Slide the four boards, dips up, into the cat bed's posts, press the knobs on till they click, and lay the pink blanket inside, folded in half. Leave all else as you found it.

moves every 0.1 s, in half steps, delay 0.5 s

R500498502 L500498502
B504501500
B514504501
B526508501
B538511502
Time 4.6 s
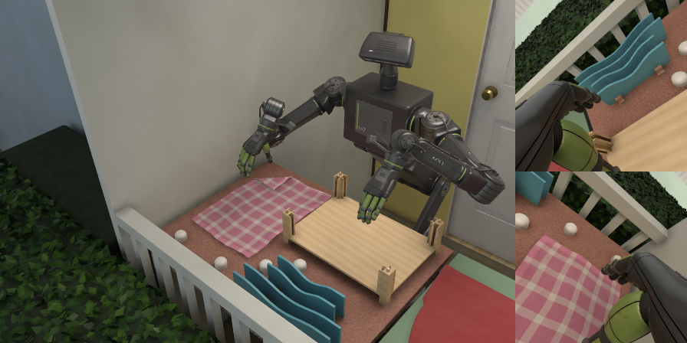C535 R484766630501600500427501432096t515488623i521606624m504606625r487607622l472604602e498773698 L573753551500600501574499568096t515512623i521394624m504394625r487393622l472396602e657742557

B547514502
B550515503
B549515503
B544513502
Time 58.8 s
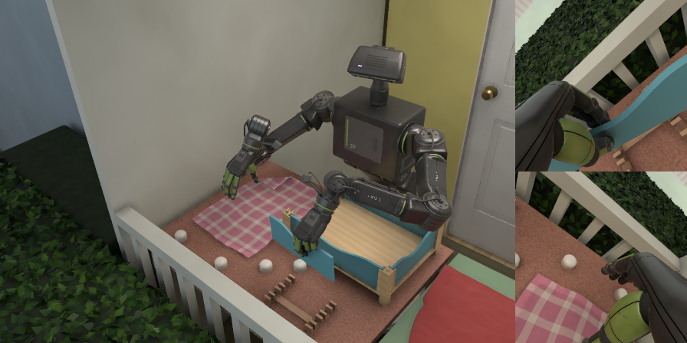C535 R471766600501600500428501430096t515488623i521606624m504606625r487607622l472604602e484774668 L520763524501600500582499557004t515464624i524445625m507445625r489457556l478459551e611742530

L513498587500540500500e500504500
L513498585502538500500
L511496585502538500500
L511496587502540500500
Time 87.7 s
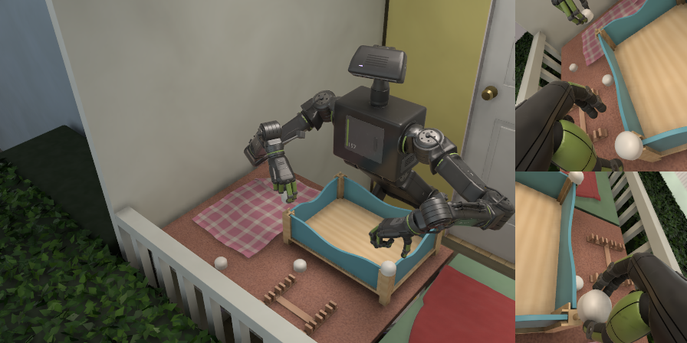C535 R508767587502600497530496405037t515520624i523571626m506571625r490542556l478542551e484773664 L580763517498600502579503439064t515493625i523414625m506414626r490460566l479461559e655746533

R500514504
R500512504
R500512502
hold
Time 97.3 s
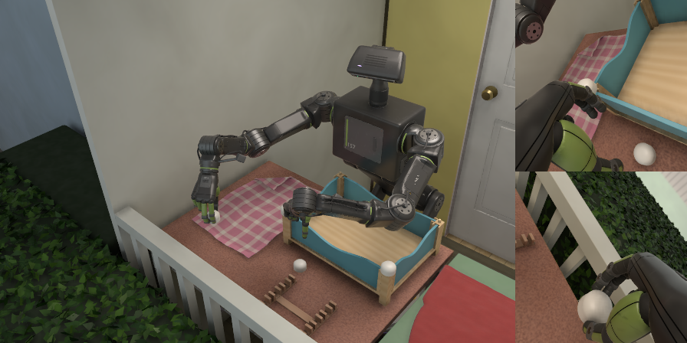C535 R447763563500600496478496402037t515519624i524570626m506571625r490543556l478541551e483750647 L517779558500600504512504401064t515493625i523414625m506414626r490460566l479461559e587753541

L502520502
hold
hold
hold
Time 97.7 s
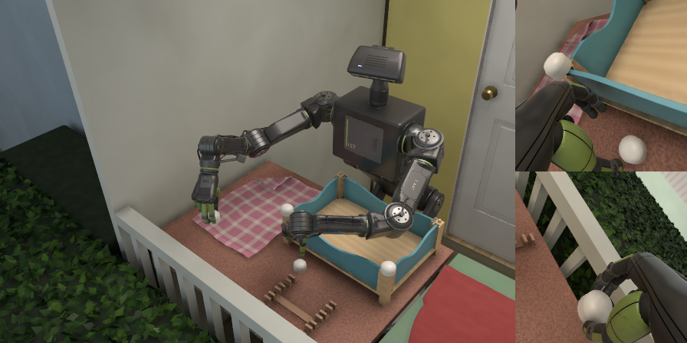C535 R448763563500600496478496402037t515519624i524570626m506571625r490543556l478541551e483750647 L517800559500600504512504401064t515493625i523414625m506414626r490460566l479461559e589762543

hold
Rt503522495i498489497
L504498500
hold
hold
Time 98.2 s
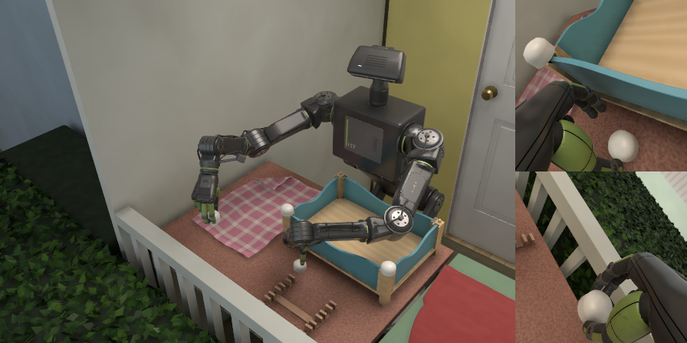C535 R447763563500600496478496402037t515519624i524570626m506571625r490543556l478541551e483750647 L517804559500600504512504401064t515493625i523414625m506414626r490460566l479461559e589764544

hold
L500510498t500496500i500505500m500505500
L498522496500500502500
L500534498t500496500i500505500m500505500
L500540500t500496500i500505500m500505500
L502540500t500496500i500505500m500505500
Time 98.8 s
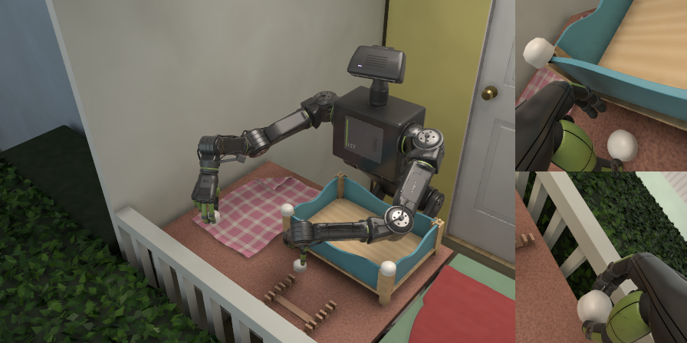C535 R447763563500600496478496402037t516519624i524570625m506571625r490543556l478541551e483750647 L517804559500600504512504401064t515493625i523414625m506414626r490460566l479461559e589764543

L502530500t500496500i500505500m500506500
L502516500t500496500i500505500m500506500
Lt500496500i500505500m500506500
Lt500496500i500505500m500506500
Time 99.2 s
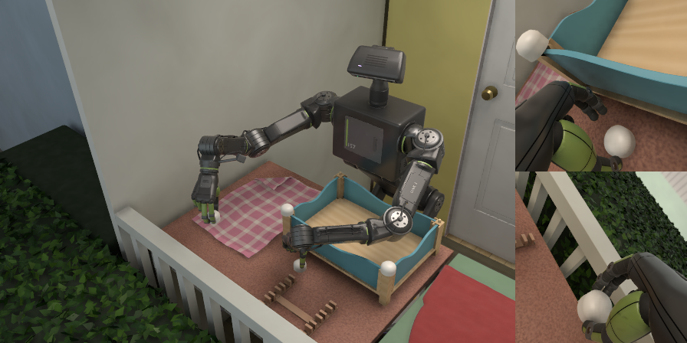C535 R447763563500600496478496402037t516519624i524570625m506571625r490543556l478541551e483750647 L517810558499600504512505401055t515489625i523419625m506419626r490460566l479461559e589766545

Lt500495500i500505500m500506500
Lt500500499i500505500m500500499
Lt500492498i500503499m500504498r500500499
Lt501483497i499505499m500507497r500500497l500500497
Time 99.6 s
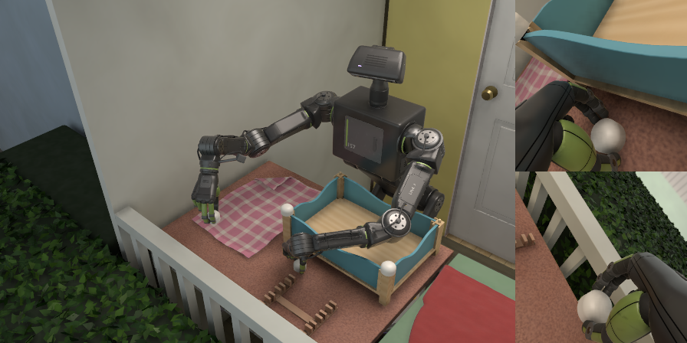C535 R447763563500600496478496402037t516519624i524570625m506571625r490543556l478541551e483750647 L516816558499600504512505401043t515484625i523426625m506427626r490460566l479461559e589768546

Lt502476495i499508498m500511497
Li499509498r500500497l501500497
Rt501522495 Li499511497m500512496r500500497l501499498
Ll501499498
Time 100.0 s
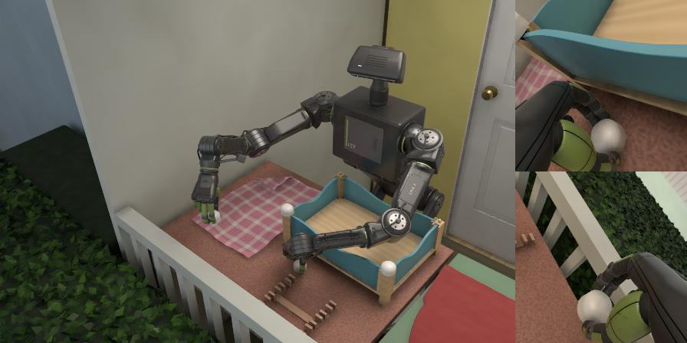C535 R447763563500600496478496402037t516519624i524570625m506571625r490543556l478541551e483750647 L516816558499600504512505401039t515484624i524430626m506430625r490460566l479461559e589768546

Lr500500497l500500498
L502494502l500500498
L502482502r500500497l500500498
L502464502
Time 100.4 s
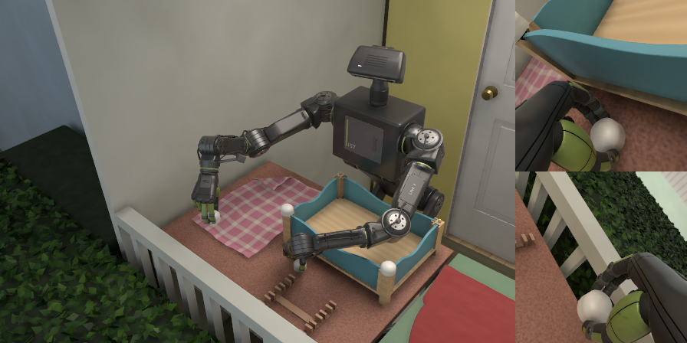C535 R447763563500600496478496402037t516519624i524570625m506571625r490543556l478541551e483750647 L516816558499600504512504401036t515481624i524429625m506430625r490460562l479460556e589768546

L502442500r499499498l500499498e499472488
L502426500
L502416500
L502412502r500499499l500499499
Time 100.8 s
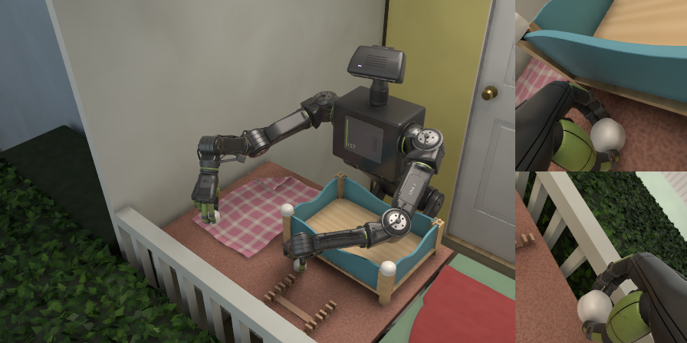C535 R447763563500600496478496402037t516519624i524570625m506571625r490543556l478541551e483750647 L516814558499600504512504401036t515481624i524430625m506430625r491460559l479460553e589768546

L502412502
L502414502
L502414502r500498499
L502414502e488452497
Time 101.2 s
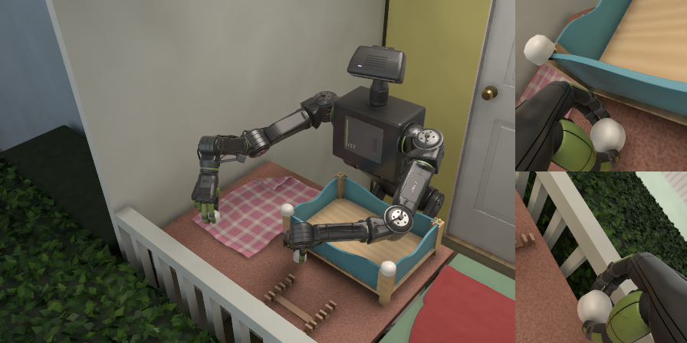C535 R447763563500600496478496402037t516519624i524570625m506571625r490543556l478541551e483750647 L516800557499600504512504401036t515481624i524430625m506430625r490459557l478459552e589761543

L502414502
L502420500
L502436502
L502454502e496464500
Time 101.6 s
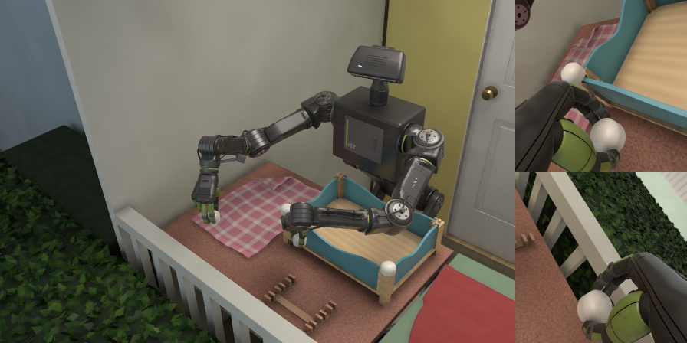C535 R447763563500600496478496402037t516519624i524570625m506571625r490543556l478541551e483750647 L517782557499600504512504401036t515481624i524430625m506430625r490458556l478458551e587753541

Re498494502 L502476502e498478500
hold
hold
hold
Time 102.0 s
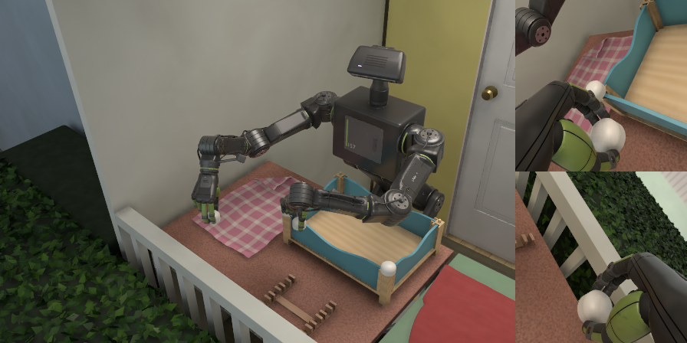C535 R447763563500600496478496402037t516519624i524570625m506571625r490543556l478541551e483750647 L517766557499600504512504401036t515481624i524430625m506430625r490457556l478458551e585744541

hold
Rt500522495m499489496
hold
hold
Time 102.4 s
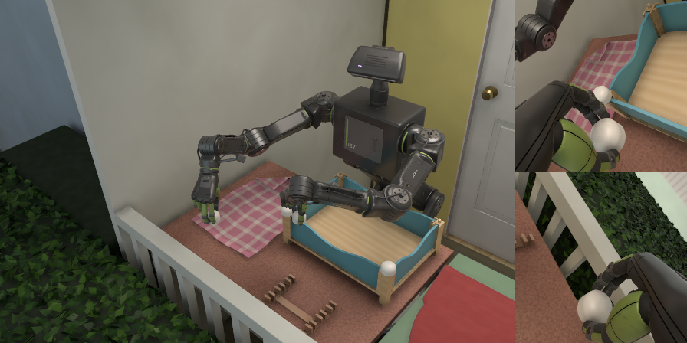C535 R447763563500600496478496402037t516519624i524570625m506571625r490543556l478541551e483749648 L517763557499600504512504401036t515481624i524430625m506430625r490457556l478458551e585741541

hold
B497500498
B487502494
L504498504 B473504487
B460506481
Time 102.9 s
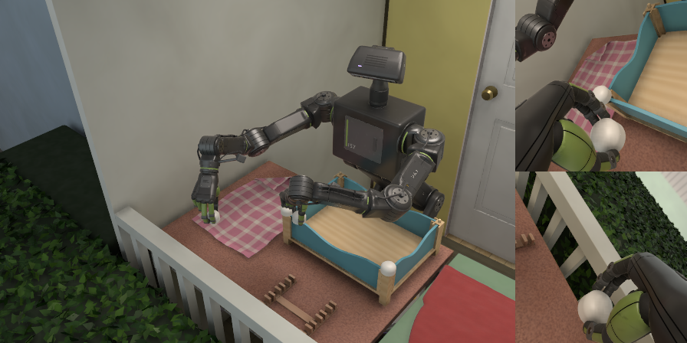C535 R447763563500600496478496402037t514519624i524570625m505571625r490543556l478541551e483750648 L517763557499600504512504401036t515481624i524430625m506430625r490457556l478458551e585741541

B450507476
B442508472
B440509471
B440509470
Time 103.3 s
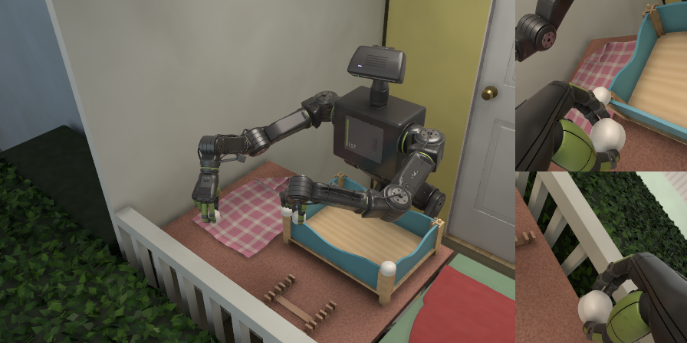C535 R448764566501600496477497403037t514519624i524570625m505571625r490543556l478541551e485750650 L517764560500600504511504401036t515481624i524430625m506430625r490457556l478458551e586741542

B445509473
B452507476
B461506481
B474503487
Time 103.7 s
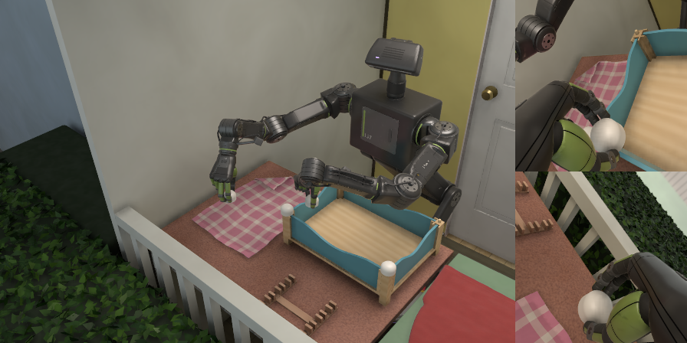C535 R464763596500600496469496405037t514519624i524570625m505571625r490543556l478541551e507750677 L532763583499600504502504400036t515481624i524430625m506430625r490457556l478458551e598742559

B488501494
hold
hold
hold
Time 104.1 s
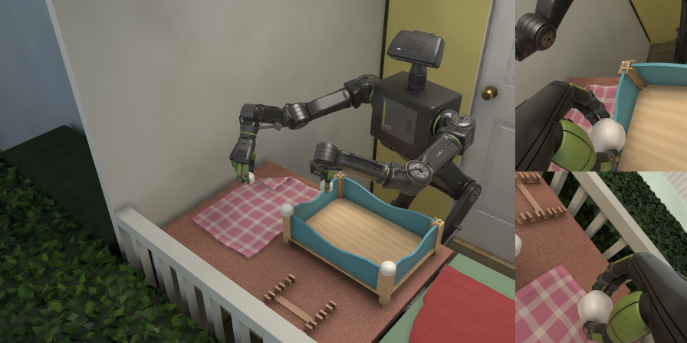C535 R478763617500600496462496408037t514519624i524570625m505571625r490543556l478541551e527749695 L545763600500600504495504400036t515481624i524430625m506430625r490457556l478458551e608741572

hold
hold
Rt503522495 L506496502500500502500
L502498500
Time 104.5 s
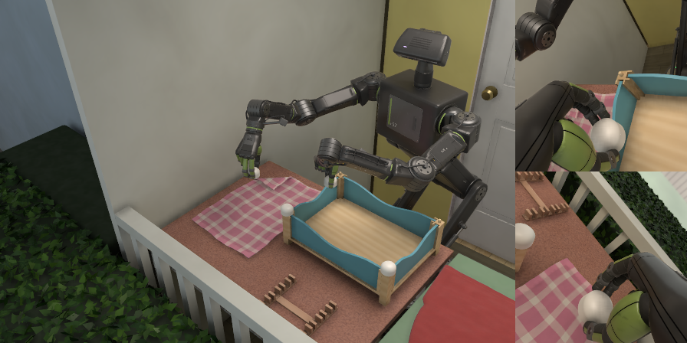C535 R479764620500600496461496408037t514519624i524570625m505571625r490543556l478541551e530749697 L546763602500600504494504400036t515481624i524430625m506430625r490457556l478458551e610741574

hold
hold
L518498495500496500500
L537496487500492500500
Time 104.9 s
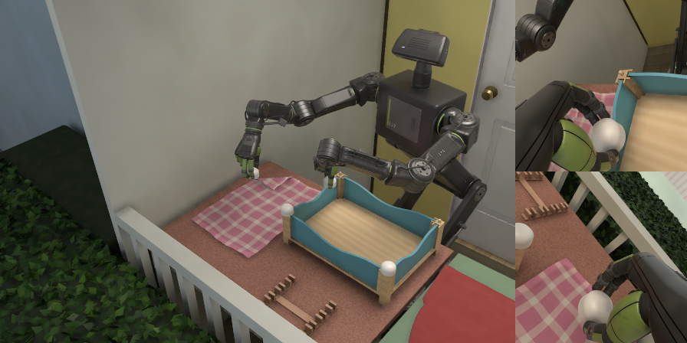C535 R479763621499600496461496408037t514519624i524570625m505571625r490543556l478541551e530750698 L546763603499600504494504400036t515481624i524430625m506430625r490457556l478458551e610742574

L560496475500486500500
L578496468500482500500
L591498461500480500500
L597498458502478500500
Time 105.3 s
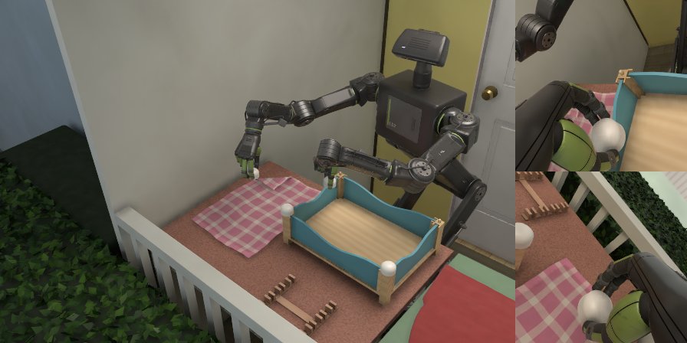C535 R479763620500600496461496408037t515519624i524570625m505571625r490543556l478541551e530750698 L547763602499600504495504400036t515481624i524430625m506430625r490457556l478458551e612742573

Rt501522495 L599498460502478500500e611512453
L597498460500478498500
L597496460500478498500
L597496458502476500500
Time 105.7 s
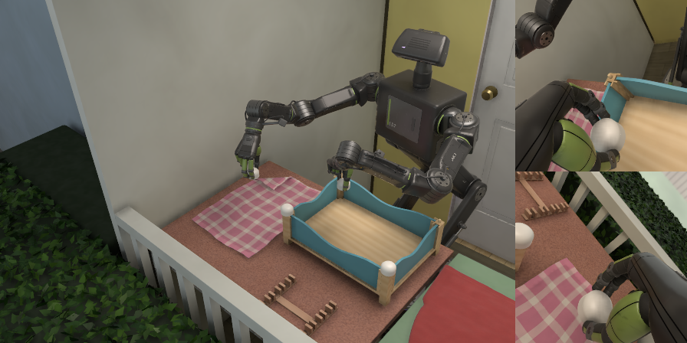C535 R479763620500600496461496408037t515519624i524570625m505571625r490543556l478541551e530750698 L562763595499600503507504400036t515481624i524430625m506430625r490457556l478458551e627747562

L599496458502476500500
L599498458500478498500
L599498460500478498500
L599496460500478498500
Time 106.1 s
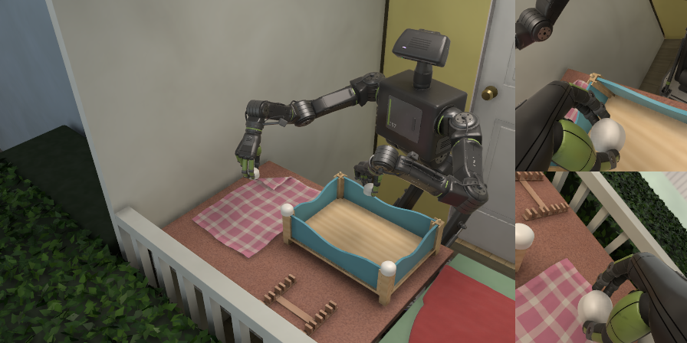C535 R479763620500600496461496408037t515519624i524570625m505571625r490543556l478541551e530750698 L583763587498600503524504403036t515481624i524430625m506430625r490457556l478458551e652749554

L597496460500478498500
L595496460500478500500
L589498463500478500500
L578498468500480498500
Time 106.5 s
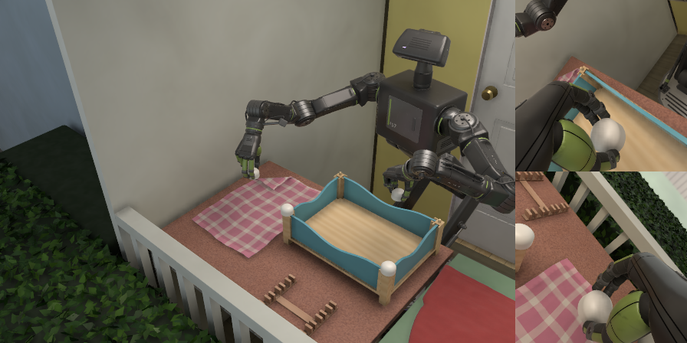C535 R479763620500600496461496408037t515519624i524570625m505571625r490543556l478541551e530749697 L605763577498600504541504409036t515481624i524430625m506430625r490457556l478458551e679747554

L551510480500488498500
L525522492
L508518499
hold
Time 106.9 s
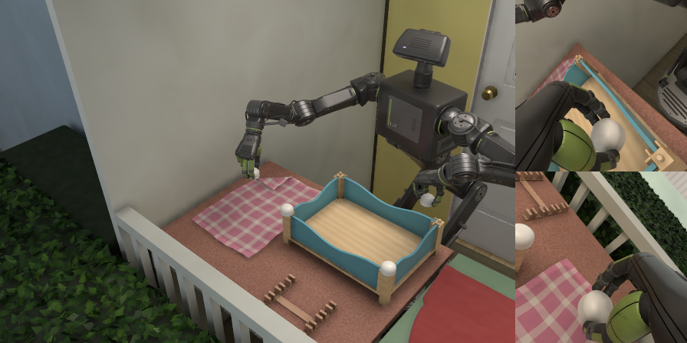C535 R480763620500600496461496408037t515519624i524570625m505571625r490543556l478541551e530749697 L625763569497600504555505417036t515481624i524430625m506430625r490457556l478458551e706735563

hold
hold
hold
hold
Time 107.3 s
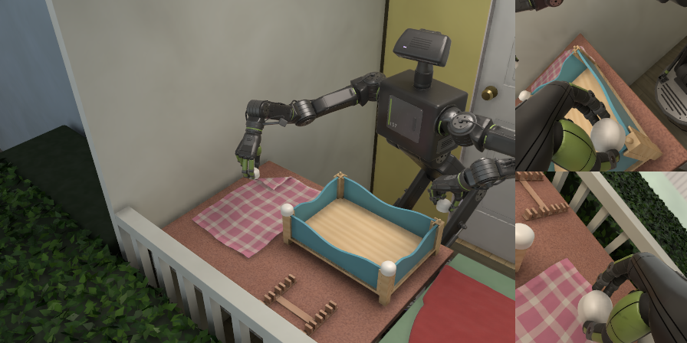C535 R479763620500600496461496408037t515519624i524570625m505571625r490543556l478541551e530749697 L632766566498600504560505420036t515481624i524430625m506430625r490457556l478458551e713729569

L498496502
L498496504
hold
hold
Rt500521495m501489496
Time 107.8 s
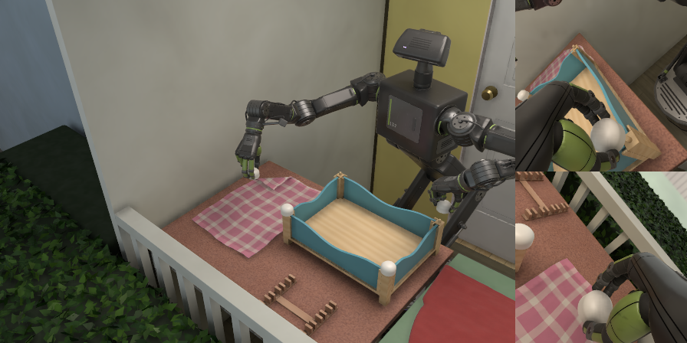C535 R479763620500600496461496408037t515519624i524570625m505571625r490543556l478541551e530749697 L632766566498600504560504420036t515481624i524430625m506430625r490457556l478458551e713729569

hold
L500504504498498500500
L500518506
L501530510
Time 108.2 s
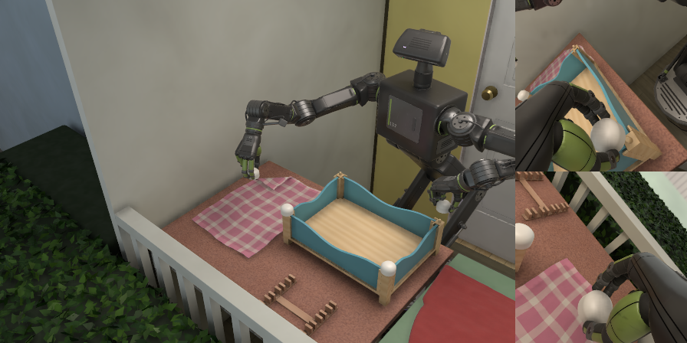C535 R479763620500600496461496408037t515519624i524570625m505571625r490543556l478541551e530749697 L632766566498600504560504420036t515481624i524430625m506430625r490457556l478458551e713729568

L501536510
Rt503522495 L501534508498500500500
L503528508
L502522506
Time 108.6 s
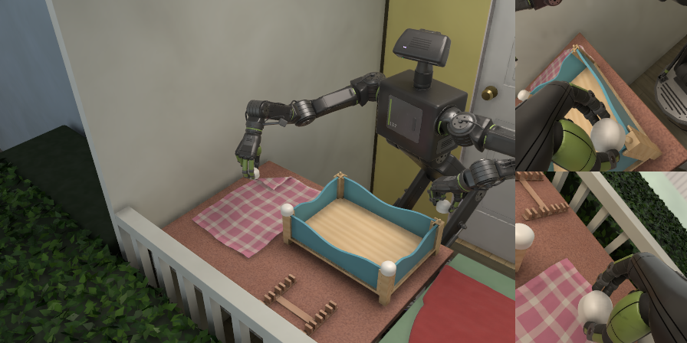C535 R479763620500600496461496408037t514519624i524570625m507571625r490543556l478541551e530749697 L632767566498600503560504420036t515481624i524430625m506430625r490457556l478458551e714728569

L500518504
L500514502
L500512502
L500508502
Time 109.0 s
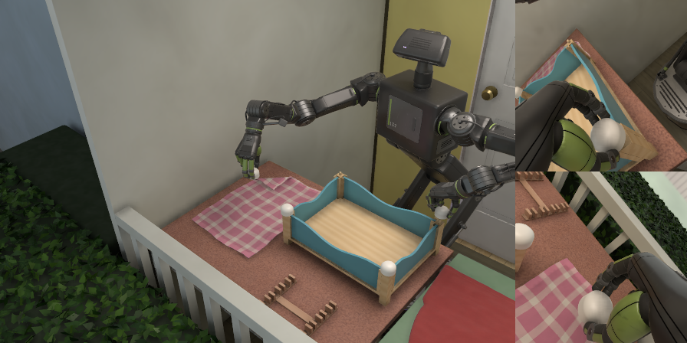C535 R479763620500600496461496408037t514519624i524570625m507571625r490543556l478541551e530749697 L632774567498600503561504420036t515481624i524430625m506430625r490457556l478458551e714727570

hold
L502500502
hold
hold
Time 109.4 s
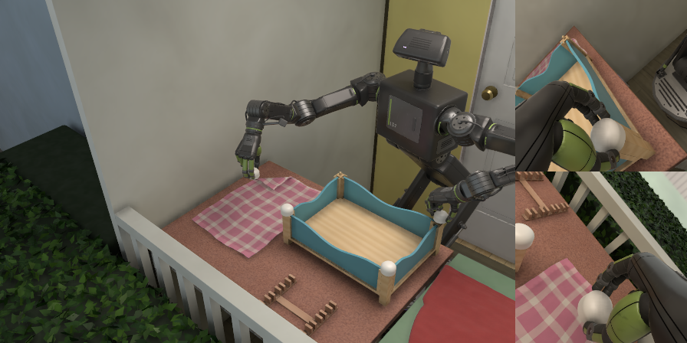C535 R479763620500600496461496408037t514519624i524570625m507571625r490543556l478541551e530749697 L632779568498600503560503420036t515481624i524430625m506430625r490457556l478458551e715727570

L502504502t504466490i498518495m499517494r500500501l500500501
L502510502t506453480i497525491m499524490
L502514502t506453480
L502516502t505452479i497526491m499525489l501500500
